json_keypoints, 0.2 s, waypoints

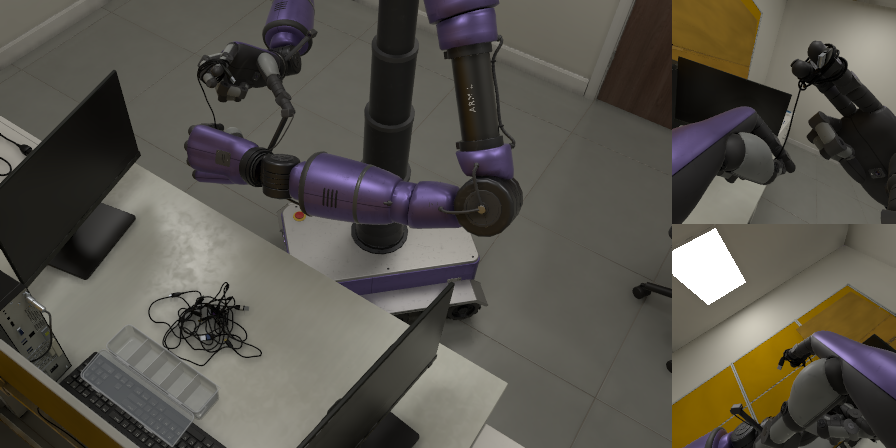R 420 224 1177, -2 99 13, 82 -6 57, 168, tips 26 -18 216, 42 186 217, 11 182 219, -17 71 115, -37 68 105. L 520 175 1019, -1 -85 -53, -97 13 -18, 0, tips 13 -87 212, 33 -74 214, 12 -79 110, -18 -75 98, -39 -73 89. Camera 471 1529 2286, -12 -62 -78, -98 17 2
{"right": {"points": [423.0, 105.3, 1161.3, 343.2, 229.5, 1123.5, 497.5, 219.0, 1230.2], "thumb": [26.0, -18.3, 216.2], "index": [41.7, 185.7, 217.2], "middle": [10.6, 182.2, 219.4], "ring": [-17.3, 70.5, 115.3], "little": [-37.1, 68.4, 104.5]}, "left": {"points": [522.1, 276.1, 1083.0, 510.6, 176.0, 1017.1, 530.1, 173.3, 1020.8], "thumb": [13.0, -87.0, 212.2], "index": [33.3, -74.4, 214.3], "middle": [11.5, -79.1, 109.5], "ring": [-17.8, -75.3, 98.0], "little": [-38.8, -73.1, 89.0]}}

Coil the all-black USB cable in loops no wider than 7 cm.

{"right": {"points": [440.3, 104.8, 1163.0, 362.8, 231.0, 1126.9, 518.2, 216.3, 1231.8], "thumb": [26.0, -18.3, 216.3], "index": [44.4, 191.7, 214.1], "middle": [9.2, 185.2, 219.0], "ring": [-17.7, 69.8, 115.3], "little": [-37.3, 68.5, 104.0]}, "left": {"points": [523.3, 276.9, 1082.0, 511.3, 176.4, 1016.7, 530.8, 173.8, 1020.2], "thumb": [28.2, -101.6, 206.9], "index": [33.8, -63.4, 209.1], "middle": [11.4, -78.1, 110.0], "ring": [-17.4, -75.2, 97.5], "little": [-37.7, -73.7, 89.1]}}
